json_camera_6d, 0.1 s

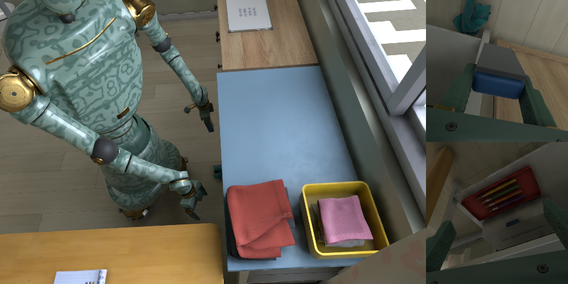R -53 271 1242, 37 60 71, 27 -80 54, 105. L -26 -119 1546, 19 50 84, -9 -85 53, 49. Base. Camera 1695, -6 -55 -83
{"right": {"position": [-0.053, 0.271, 1.242], "rotation": [-0.892, 0.006, 0.452, 0.266, -0.802, 0.535], "gripper": 0.105}, "left": {"position": [-0.026, -0.119, 1.546], "rotation": [-0.978, 0.173, 0.113, -0.089, -0.846, 0.526], "gripper": 0.049}, "base": [0.000, 0.000, 0.000]}

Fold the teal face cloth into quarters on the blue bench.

{"right": {"position": [-0.054, 0.261, 1.225], "rotation": [-0.892, 0.005, 0.451, 0.266, -0.801, 0.536], "gripper": 0.105}, "left": {"position": [-0.028, -0.130, 1.531], "rotation": [-0.979, 0.172, 0.113, -0.089, -0.847, 0.523], "gripper": 0.039}, "base": [0.000, 0.000, 0.000]}
